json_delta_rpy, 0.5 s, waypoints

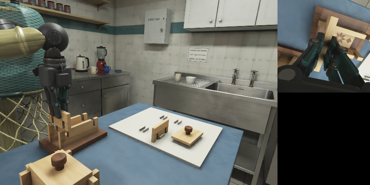R 381 -587 140, 0 0 -100, 74 68 0, 12. Base. Camera 524 -1144 349, 22 94 -25, 98 -21 4

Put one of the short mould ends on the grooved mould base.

{"arm": {"position": {"x": -0.4, "y": -0.4, "z": -12.4}, "rotation": {"roll": 0.0, "pitch": -0.1, "yaw": 0.0}, "grip": 0.00}, "base": {"forward": 0.1, "left": 0.0, "turn_left": 0.0}}
